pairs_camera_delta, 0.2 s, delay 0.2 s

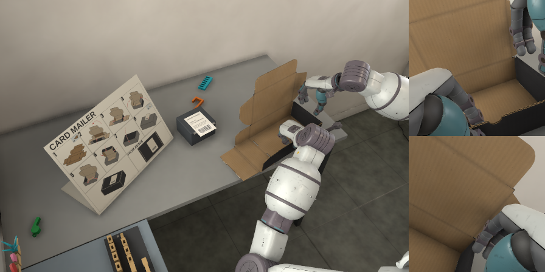R 417 -122 1393, -1 65 76, -52 -66 55, 53, tips 23 20 154, 30 94 154, 6 94 154. L 337 25 1340, 21 45 87, 61 63 -48, 0, tips 21 -47 153, 31 -64 155, 5 -65 154. Base. Camera 1081, 0 -66 -75

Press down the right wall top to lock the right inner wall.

R: position x=+5 y=-1 z=+0 rotation rx=+0.1 ry=-0.2 rz=-0.2 grip=-1 thumb thumb_x=-1 thumb_y=+1 thumb_z=-1 index index_x=+0 index_y=+0 index_z=+0 middle middle_x=+0 middle_y=+0 middle_z=+0 | L: position x=+6 y=+0 z=+1 rotation rx=-0.1 ry=-0.2 rz=-0.2 thumb thumb_x=+4 thumb_y=-31 thumb_z=-14 index index_x=-2 index_y=+21 index_z=-10 middle middle_x=+2 middle_y=+9 middle_z=-5 | base forward=+0 left=+0 turn_left=+0.0
